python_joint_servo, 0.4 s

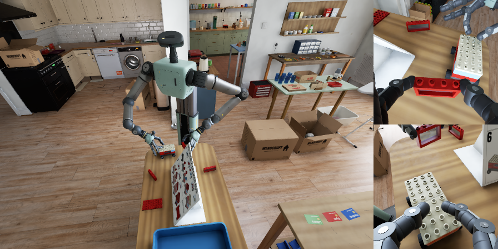R joints 35 27 -58 88 -66 5 106, 390 56 914, -28 77 -58, 94 34 1, 15, tips 0 -17 145, 23 102 130, 0 15 147, -23 102 130. L joints -61 53 2 132 -5 -8 117, 316 231 941, 66 -48 -57, -59 -81 -1, 57, tips 0 41 145, 23 -89 140, 0 -34 146, -23 -79 145. Torso joints 874. Base. Camera 1130 754 1883, -68 -41 -61, -50 86 -3
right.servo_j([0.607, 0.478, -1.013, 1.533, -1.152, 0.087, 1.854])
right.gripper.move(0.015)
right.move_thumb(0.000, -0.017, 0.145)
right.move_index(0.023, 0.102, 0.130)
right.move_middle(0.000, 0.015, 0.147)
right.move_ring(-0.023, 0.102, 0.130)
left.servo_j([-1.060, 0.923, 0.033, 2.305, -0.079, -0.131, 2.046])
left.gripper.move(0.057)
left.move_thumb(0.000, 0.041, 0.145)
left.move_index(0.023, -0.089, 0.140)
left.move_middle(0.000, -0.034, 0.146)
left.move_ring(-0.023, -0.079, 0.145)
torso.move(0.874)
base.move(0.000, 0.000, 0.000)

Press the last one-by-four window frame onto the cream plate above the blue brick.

right.servo_j([0.606, 0.479, -1.013, 1.535, -1.152, 0.087, 1.855])
right.move_index(0.023, 0.103, 0.129)
right.move_middle(0.000, 0.016, 0.147)
right.move_ring(-0.023, 0.103, 0.129)
left.servo_j([-0.765, 0.892, -0.207, 2.312, -0.238, -0.250, 1.977])
left.gripper.move(0.042)
left.move_thumb(0.000, 0.010, 0.137)
left.move_middle(0.000, 0.008, 0.129)
